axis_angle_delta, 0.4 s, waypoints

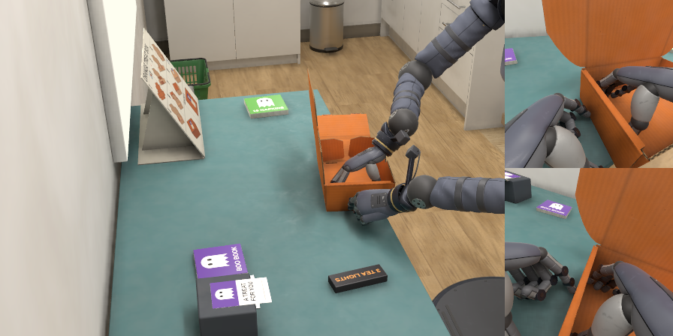R 530 85 19, 11 36 -93, 99 -12 7, 77, tips 19 0 124, 23 93 125, 4 92 125, -11 95 121, -28 93 108. L 508 132 19, -13 -64 -76, -98 19 0, 56, tips 15 2 125, 19 -93 126, 6 -44 74, -10 -40 66, -21 -39 59. Base. Camera 874 1506 952, -5 -87 -50, -100 8 -4

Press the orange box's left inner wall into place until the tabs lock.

right position: -0.1 0.3 -0.7; rotation: 0.65 0.31 0.70 0.6; gripper: 7.6; thumb: -0.2 0.2 0.0; index: 0.4 -0.1 0.0; middle: 0.0 0.0 0.0; ring: -0.4 -0.3 0.1; little: 0.0 0.1 0.0
left position: -0.1 -0.2 0.0; rotation: -0.31 -0.15 -0.94 1.0; gripper: 5.5; thumb: 0.0 0.0 0.0; index: 0.1 -0.2 0.0; middle: 0.0 0.0 0.0; ring: 0.0 0.0 0.0; little: 0.0 0.0 0.0
base: 0.0 0.0 0.0
